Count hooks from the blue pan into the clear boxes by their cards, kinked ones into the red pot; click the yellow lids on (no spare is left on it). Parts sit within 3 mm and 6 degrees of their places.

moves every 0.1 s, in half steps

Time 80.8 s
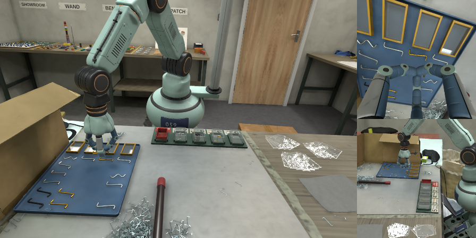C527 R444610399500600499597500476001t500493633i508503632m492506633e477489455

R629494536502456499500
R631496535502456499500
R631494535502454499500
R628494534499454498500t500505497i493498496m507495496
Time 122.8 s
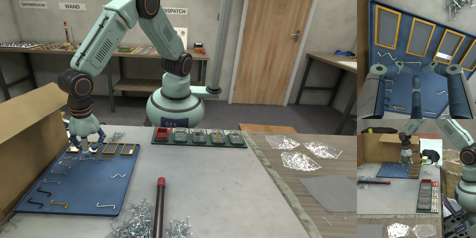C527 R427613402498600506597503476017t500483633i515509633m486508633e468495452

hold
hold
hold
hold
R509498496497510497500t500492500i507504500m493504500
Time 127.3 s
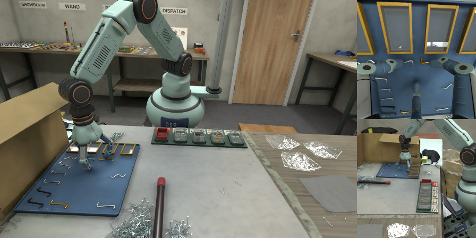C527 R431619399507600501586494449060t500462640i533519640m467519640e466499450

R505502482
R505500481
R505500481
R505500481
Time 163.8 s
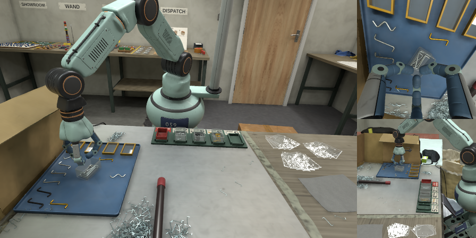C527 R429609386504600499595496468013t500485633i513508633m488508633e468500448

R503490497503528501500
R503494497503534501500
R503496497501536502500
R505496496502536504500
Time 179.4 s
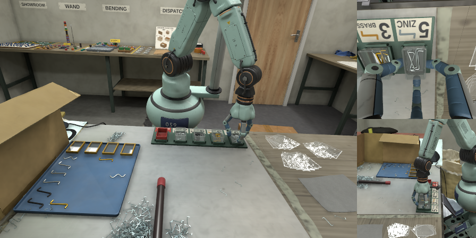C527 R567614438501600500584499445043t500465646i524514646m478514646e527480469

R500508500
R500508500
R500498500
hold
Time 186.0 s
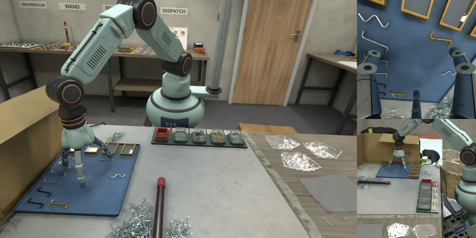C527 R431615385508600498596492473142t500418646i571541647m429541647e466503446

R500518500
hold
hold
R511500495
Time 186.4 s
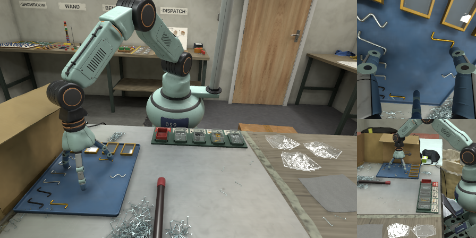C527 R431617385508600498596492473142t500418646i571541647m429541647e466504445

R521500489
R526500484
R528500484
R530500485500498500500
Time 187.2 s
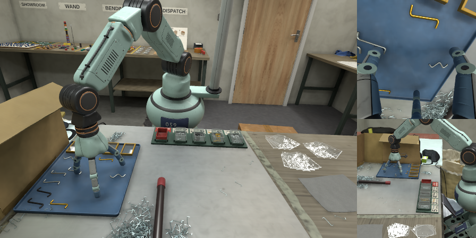C527 R443617378508600498596492473142t500418646i571541647m429541647e471504443

R528500484
R529500485
R529498485
R519488489
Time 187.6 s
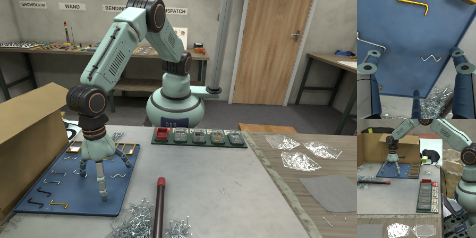C527 R449617375508600498596492473142t500418646i571541647m429541647e474505442

R512478493
R507474497
R502478499
R500488500
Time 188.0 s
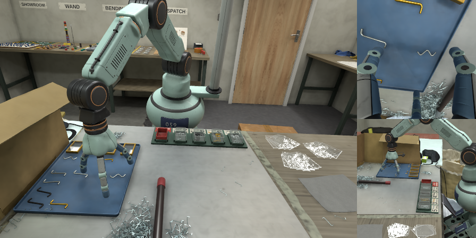C527 R450612375508600498596492474142t500418646i571541647m429541647e476502443

hold
hold
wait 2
R485500511501508502500
R468500522501518502500
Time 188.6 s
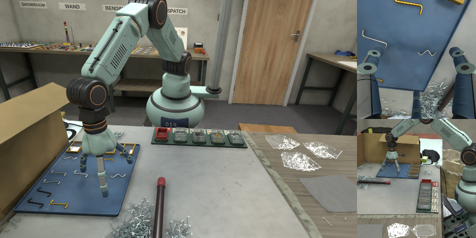C527 R449611375507600498595493471142t500418646i571541647m429541647e475502443

R448500536501526502500
R431500547501534502500
R428500551501538502500
R433498546501534502500
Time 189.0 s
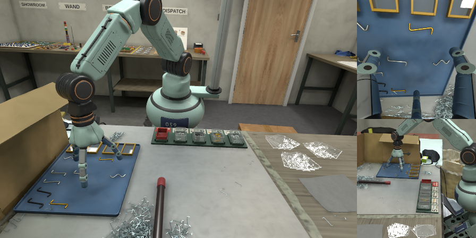C527 R436611385506600497586493449142t500418646i571541647m429541647e470499447

R450498535501526502500
R468500522501518502500
R485500511
R495500504503502501500
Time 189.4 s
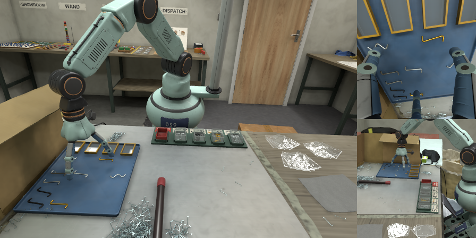C527 R428611390504600496578494438142t500418646i571541647m429541647e467498450

hold
hold
hold
R500512500
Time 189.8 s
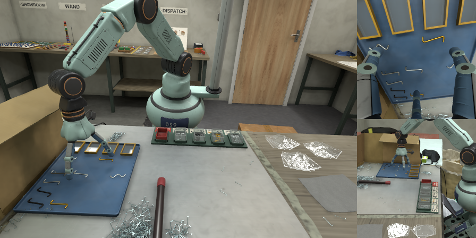C527 R428611390504600497578495437142t500418646i571541647m429541647e467499450

R501526502
R501528502
R500522500
R500514500
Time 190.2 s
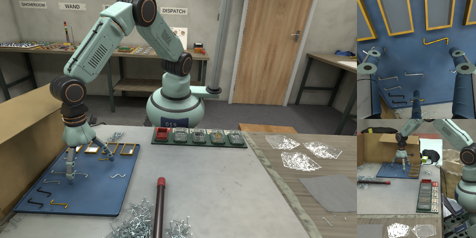C527 R428616390504600497578495437142t500418646i571541647m429541647e466501448

hold
hold
hold
R508500494
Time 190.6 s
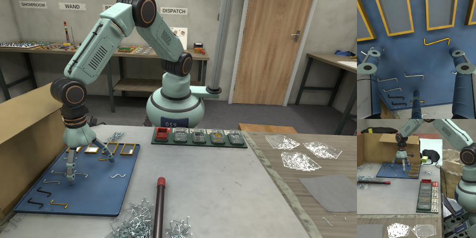C527 R428617390504600497578495437142t500418646i571541647m429541647e466501448

R519500488
R526502484
R528502484
R526502484
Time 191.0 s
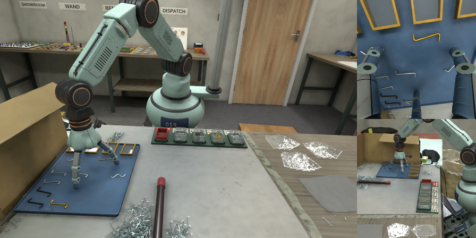C527 R433617387504600497578495437142t500417646i571541647m429541647e468501447

R526502484t500502501
R526502484
R527500482
R527500482t500503501
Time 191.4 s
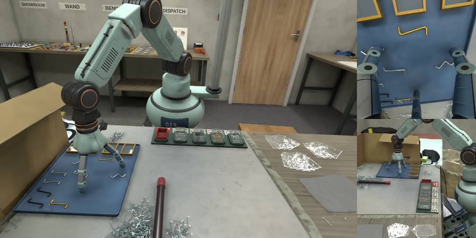C527 R439617383504600497578496437142t500417646i571541647m429541647e471502445

R526502484
R523502488
R518502490
R508500494t500503501
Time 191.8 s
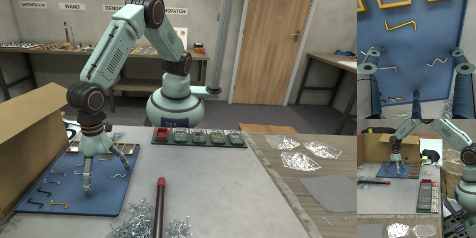C527 R444617381504600498578496437142t500417646i571541647m429541647e473502444

hold
hold
hold
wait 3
R500490500t500506501i495497500m505497500
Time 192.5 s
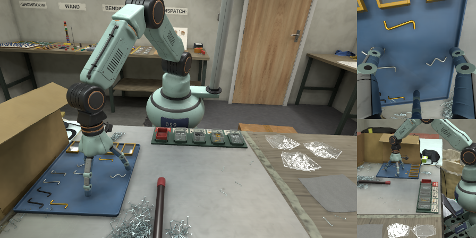C527 R444617381504600497578495437142t500418647i571541647m429541647e473502444

R497480499t500513500i490494500m510494500
R486476502498498501500i490494500
R467482505501496502500t500508499i491495499m508495499
R445490509502494504500t500505499i491495499m509495499
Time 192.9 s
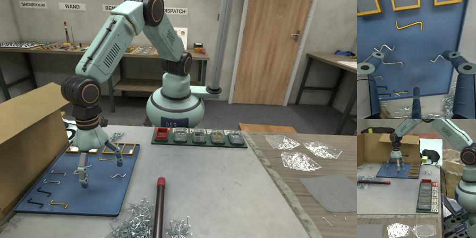C527 R440613381503600497579496439121t500431647i559534647m440535647e472500446

R430496510502494504500t500505500i490494500m509495500
R439500509503494503500t500506500i490494500m510494500
R459500507503496503500t500507500i489494500m510494500
R480500504t500508500i490494500m510494500
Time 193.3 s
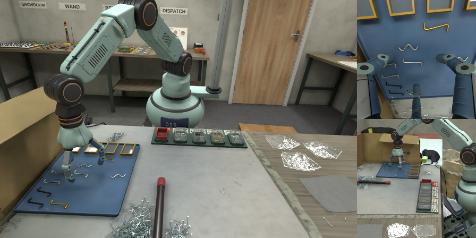C527 R427612383501600499581499442095t500440647i546526646m453527647e467503446

R494500502t500508500i490494499m510494500
Rt500508500i490494494m510494496
Rt500508500i490494491m510494492
Rt500508500i488493488m511494488
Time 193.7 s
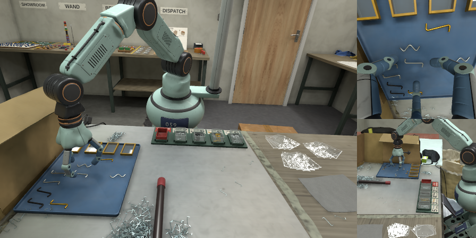C527 R427612383501600499581499442068t500450647i533519640m466519641e467503446

Rt500511495i490494491m510494489
Rt500512492i490495495m510495493
Rt500512489i492495498m509495497
Rt500513490i490494499m511494499
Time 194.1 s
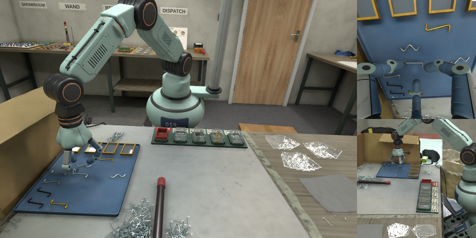C527 R427612383501600499581499442040t500465637i521512633m478513633e467503446

Rt500510494i495497500m509495500
Rt500507497i496498500m504497500
Rt500505499i497499500m503498500
Rt500504500
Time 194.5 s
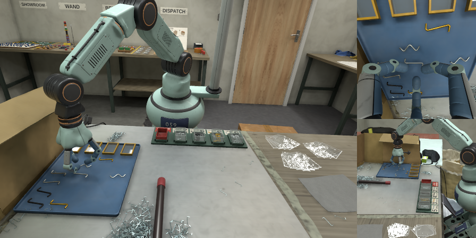C527 R427612383501600499581499442025t500475633i516509633m485509633e467503446

Rt500504500
Rt500507500
hold
Rt500501500i500499500
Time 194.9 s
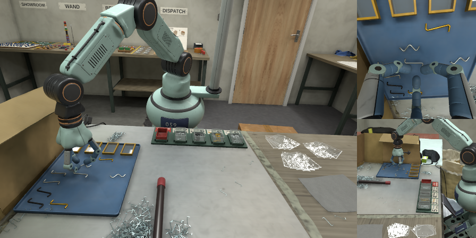C527 R427612383501600499581499442019t500481633i515508632m486508633e467503446

Rt500501500
Rt500501499i498498499m502499499
Rt500505498i494497497m506497497
Rt500502500i500501500m499500500
Ri502501501m498501501
hold
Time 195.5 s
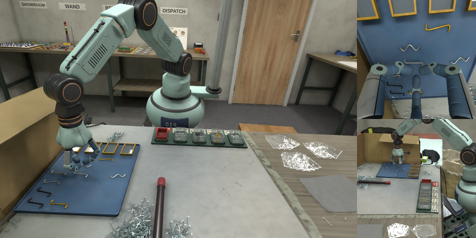C527 R427612383501600499581499442015t500484632i513508632m487507632e467503446

hold
R501522502500498500500
R501542502
R501546502
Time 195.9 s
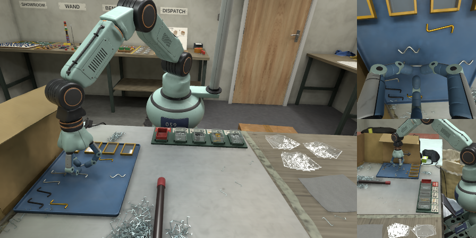C527 R427617384501600499582499443017t500484632i514508632m486508632e466505444

R501540502
R501522502
hold
R500500500
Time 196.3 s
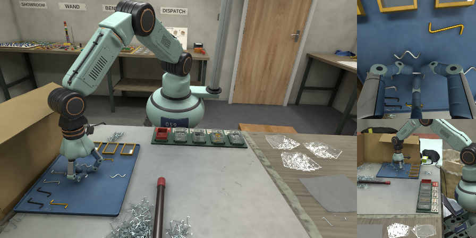C527 R427622384501600499582499443017t500484632i514508632m486508632e465508443

hold
Rt500505500i496498500m504498500
hold
Rt500505500i496498500m504498500
Rt500504500i496498500m504498500
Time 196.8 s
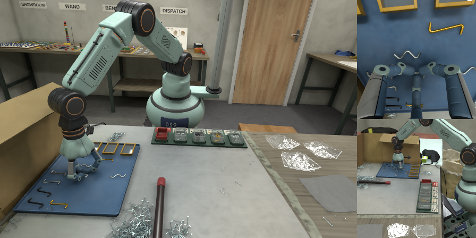C527 R427622384501600499582499443009t500488632i511506633m489506632e465508443

Rt500504500i496498500m504498500
Rt500504500i496498500m504498500
Rt500505500i495497500m499500500
R500502500
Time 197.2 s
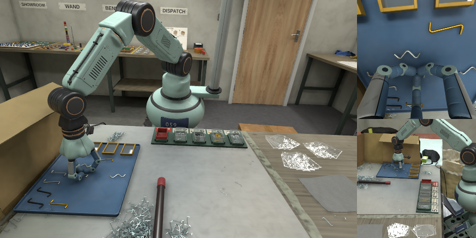C527 R427622384501600499582499443002t500492633i508504633m491505633e465508443

Rt500502498i497499498m503498498
Rt500502497i496498496m507496496
Rt500503496i495497495
Rt500504497m508496496
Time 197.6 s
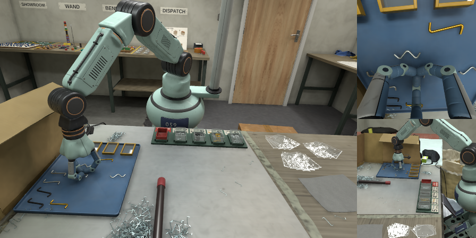C527 R427622384501600499582499443001t500492633i507503633m491505633e465508443

Ri494497496
Rt500505497
Ri493497495m508496495
R500500500t500506496m509495494
R503488501501498502500i492496494
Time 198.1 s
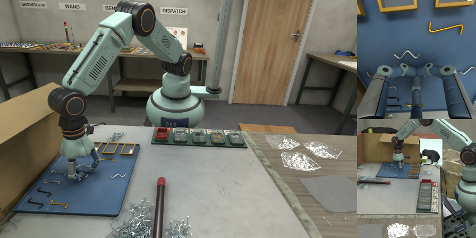C527 R427622384501600499582499443001t500492633i507503633m491505633e465508443

R505472502501494502500
R521454508500486500500
R541444515499476498500
R576456524500468500500
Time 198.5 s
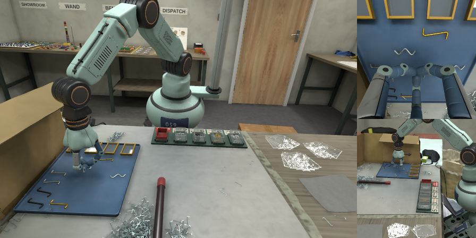C527 R432613386500600499588499452001t500492633i507503633m491505633e469500447

R606476533500462500500
R620490535502460499500
R621494537502460499500
R621496537502460499500
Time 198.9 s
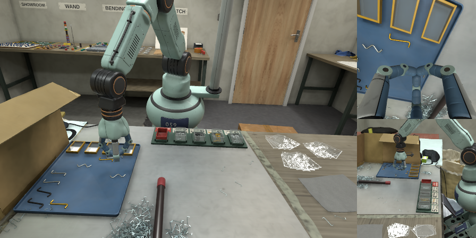C527 R457610394500600499598500479001t500492633i507503633m491505633e483489453

R621496537501462497500
R621496537499462498500
R622496537499460498500
R622494537502460499500
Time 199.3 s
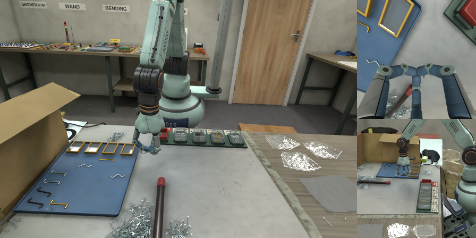C527 R480609401500600499600500505001t500492633i507503633m491505633e494482460

R621494537502460499500
R620496535501460497500
R620496535501462497500
R622496535501462497500
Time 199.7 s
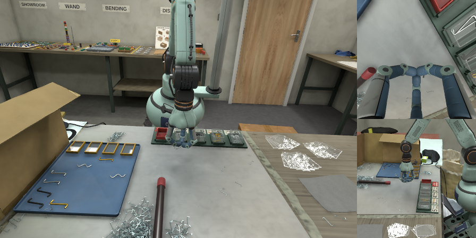C527 R510608410500600500592500538001t500492633i507503633m491505633e503478465

R620496535501462497500
R620496535500462500500
R622496537500460500500
R621496539501460497500
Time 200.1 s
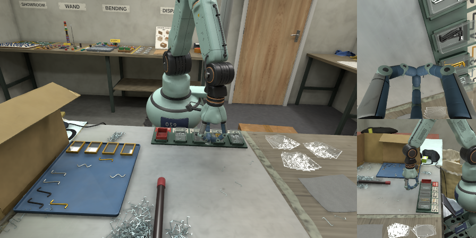C527 R537607419499600500577501564001t500492633i507503633m491505633e512477468

R616498546501460497500
R602502565501458497500
R587506580501460497500
R562512584502464499500
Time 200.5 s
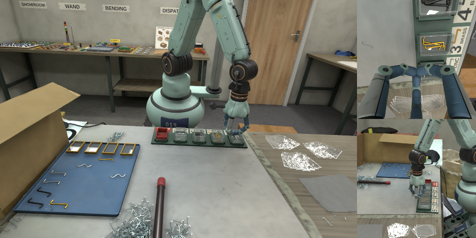C527 R560607433500600500553500585001t500492633i507503633m491505633e521477471

R540520572502474499500
R522528545501486497500
R506530515501494497500
R501520502
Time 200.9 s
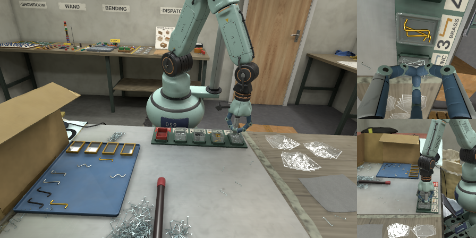C527 R565613444501600500542500591001t500492633i507503633m491505633e525478472

hold
hold
hold
R499500498
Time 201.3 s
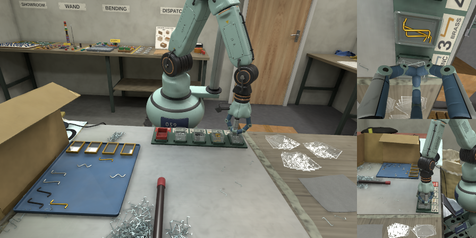C527 R565613444501600500542499591001t500492633i507503633m491505633e526478471

hold
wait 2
Rt500505496i493497494m508496495
Rt500499498i499500497m503499497
Rt500493499i505504499m497502499
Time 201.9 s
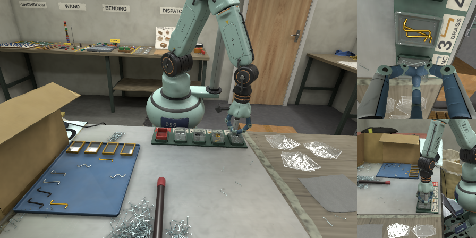C527 R565613443501600500542499591001t500492633i507503633m491505632e526478471

Rt500491500i507505500m495503500
Rt500491501i507506501m494504501
Rt500496501i504503501
Rt500499500i503502501
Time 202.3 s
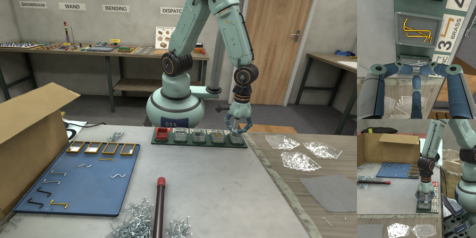C527 R565613443501600500542499591017t500482633i514508632m486508632e526478471

Rm498501501
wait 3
Ri502500501
R498492501m498501502
R498472501
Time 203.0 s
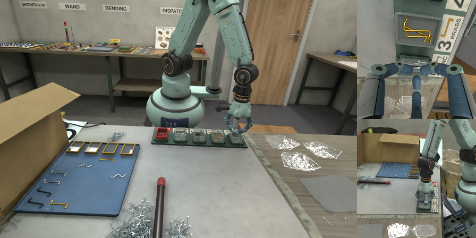C527 R565613444501600500542499591018t500483633i515509633m485509633e525478472

R480462493500508500500m499500500
R448466481501520502500i499500500m501499499
R416480473501530502500
R393492463498538501500
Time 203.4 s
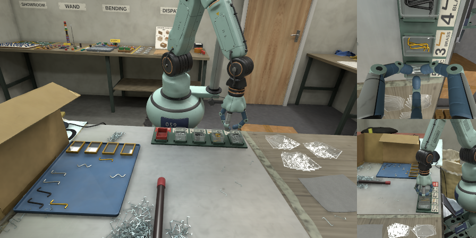C527 R555606440501600501554499584018t500483633i515509633m485509633e517473476

R383500461498542501500
R380502460501544502500
R380502458501544502500
R380502458499542503500
